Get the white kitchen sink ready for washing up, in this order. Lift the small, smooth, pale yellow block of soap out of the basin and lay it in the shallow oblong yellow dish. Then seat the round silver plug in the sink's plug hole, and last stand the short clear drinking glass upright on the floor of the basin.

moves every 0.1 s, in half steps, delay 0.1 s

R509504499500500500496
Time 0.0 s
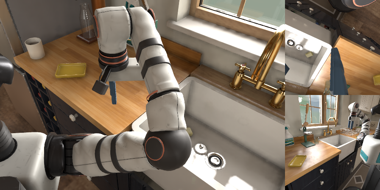C543 R484611361500600501400500495096e519593311

R517504512500510500500
R524520543499530502500
R534534573499548504500
R544544593499560504500
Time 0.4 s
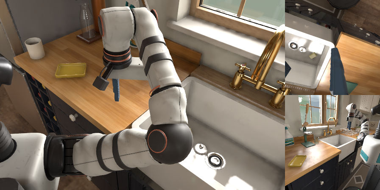C543 R486613367499600500401499511092e520592315

R553548598499568504500
R561550594499572504500
R565552587498574506500
R569554582500572508500
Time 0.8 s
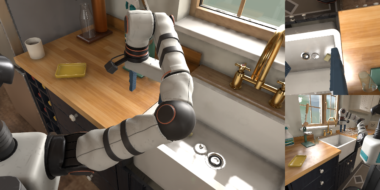C543 R497624388494600499420496559092e524594329

R571554576500572508500
R574556571500572508500
R574556567500572506500
R577558564500574506500
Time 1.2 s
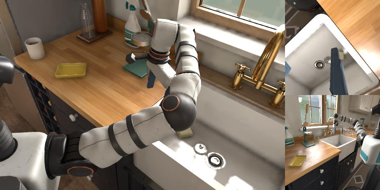C543 R512636404486599501463494593092e527600339

R578558560501574509500
R579558556501572509500
R580562554503572509500
R580562554506570508500
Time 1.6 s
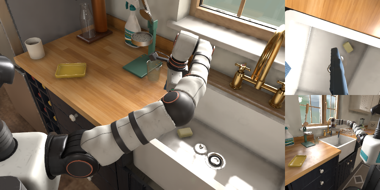C543 R528649416482598510519494598092e528605346

R579564550508570509500
R579566543507572511500
R581568536511570512500
R580572531514568510500
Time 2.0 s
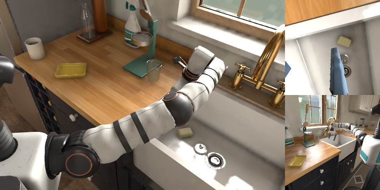C543 R544663425485596524567493573092e529612352

R582574527517566512500
R580574525519564512500
R575572521519560512500
R568570517517554512500
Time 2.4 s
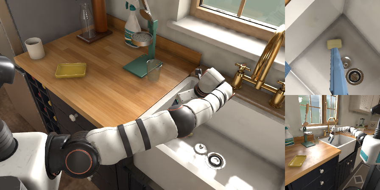C543 R560678427494591542595492531092e532621350

R552552516514536509500
R528528517507514504500
R517514520502502501500
hold
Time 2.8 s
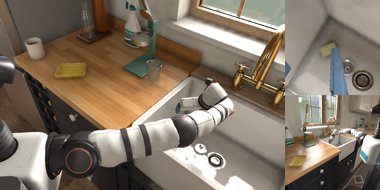C543 R566685427500587550600495508092e533627347

hold
R516514517
R516524517e501508496
R514538517e501524496
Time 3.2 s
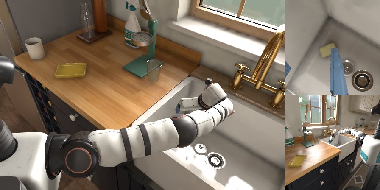C543 R566686427501587550599494509092e533627347

R515552519e501532498
R515560519e500534500
R514562517e500536500
R514554517e501534498
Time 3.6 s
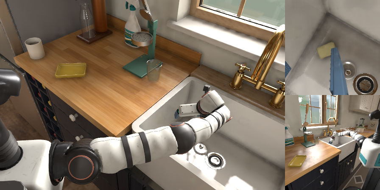C543 R566696427501587550599494509092e533635347

R514550517e501532498
R514550517e501532498
R514550517e501532498
R514548517e501532498
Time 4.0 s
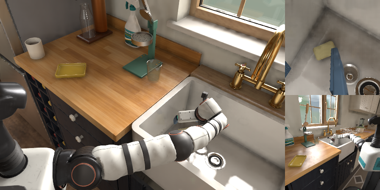C543 R566705427501587550599494509092e533644347

R514546517e501532498
R514548517e501532498
R514550517e501532498
R514544517e501532498
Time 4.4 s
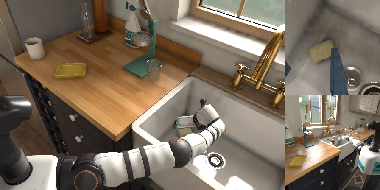C543 R566714427501587550599494509092e533653347

R514532517e501528496
hold
hold
hold
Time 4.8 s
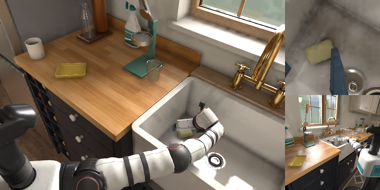C543 R566718427500587550599494509092e533660347

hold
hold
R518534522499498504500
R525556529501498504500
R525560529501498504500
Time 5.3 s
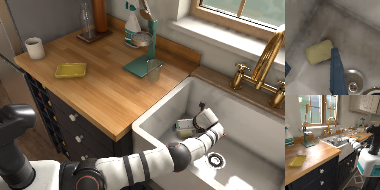C543 R567719427500587550599495509092e533659349

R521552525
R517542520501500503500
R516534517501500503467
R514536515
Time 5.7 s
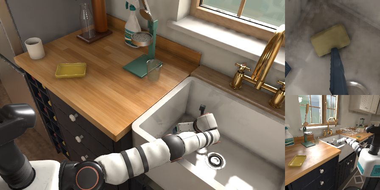C543 R568727430498586551599497510092e530661357

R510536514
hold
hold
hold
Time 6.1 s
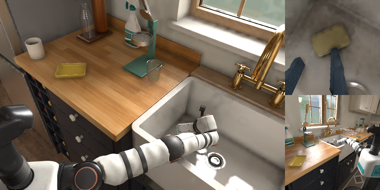C543 R568727430498585553599496509059e530661357

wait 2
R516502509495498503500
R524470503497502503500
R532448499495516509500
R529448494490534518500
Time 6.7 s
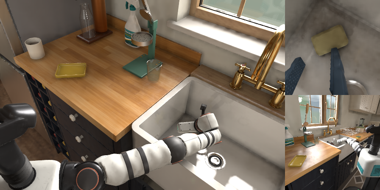C543 R569723430498585552600497509059e531660353

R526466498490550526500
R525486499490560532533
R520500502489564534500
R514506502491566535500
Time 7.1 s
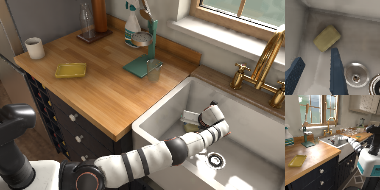C543 R572713426500588547595514474059e532658352

R509508505493566536500
R504510508495564536500
R498514512495564536500
R493514515495564536500
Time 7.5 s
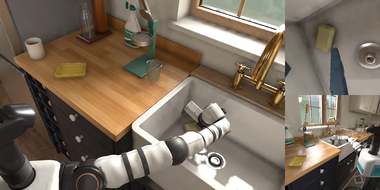C543 R570713424499590543563534431092e532657351

R491514516495564536500
R488514517498564535500
R486516519498564535500
R485514522497564537500
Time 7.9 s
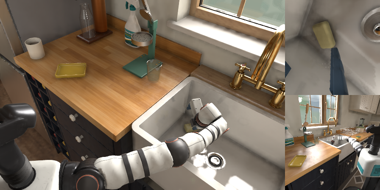C543 R566715424496591542512542410092e533657349

R487514523497564537500
R487514523498566535500
R488512524498566535500
R492512527500564534500
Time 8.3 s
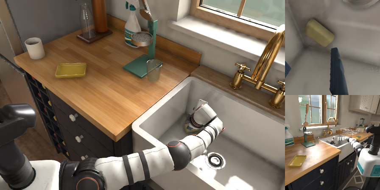C543 R560716426494590543455536418092e533658347

R497512530503564532500
R502512534504566533500
R508512536504564533500
R510516536508560530500
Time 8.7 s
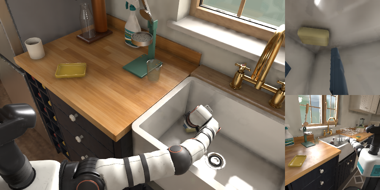C543 R557717429495587549414521453092e534661345

R511520533507550525500
R512518529506538521500
R512516523503520511500
hold
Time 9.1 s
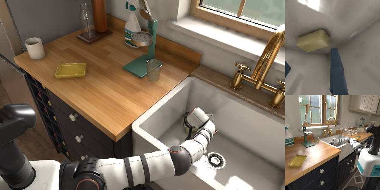C543 R557719433499583555400504492092e534661345

hold
hold
hold
R509530519497496503500
R509550524494494505500
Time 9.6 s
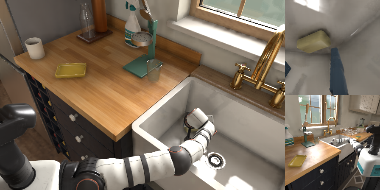C543 R557719433499583555400503494092e534661345

R511556524494492505500
R510548522496492505500
R509540518
R510532516498500499467
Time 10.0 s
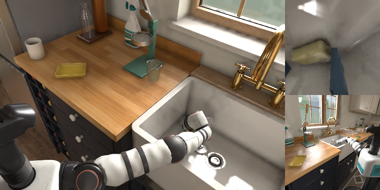C543 R557727435493585553401499488092e531659355

R514522515
R517516514
R517514512499500502500
hold
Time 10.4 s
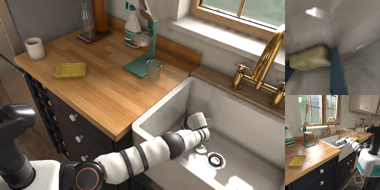C543 R558730436494585552401500488072e530659357

hold
hold
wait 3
R514516510
R514518510
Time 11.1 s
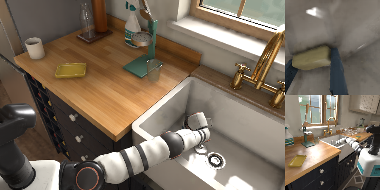C543 R558730436494585552401500488071e530659358

R514518510
hold
hold
R512492510
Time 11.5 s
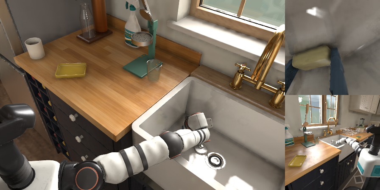C543 R558730436494585553401500488071e529660358

R510466514497500501500
R501446523489500495500
R492436527478504489500
R495424515475506486500
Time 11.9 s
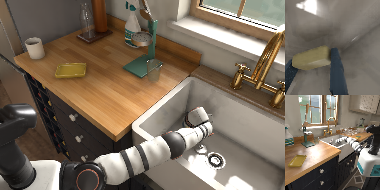C543 R557722437495587550401501488071e530656357

R501416498478504485500
R498412480483502488500
R487414473488498492500
R472428475494494494500
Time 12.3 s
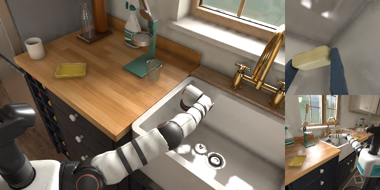C543 R555703436507593536401510492071e528646357

R462448480495492496500
R476472490
hold
hold
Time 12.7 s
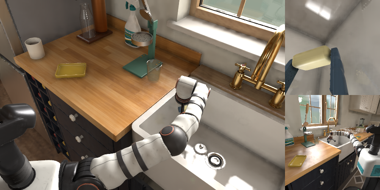C543 R548691431509594533402514488071e529642350

hold
hold
hold
R501500504
R501500504
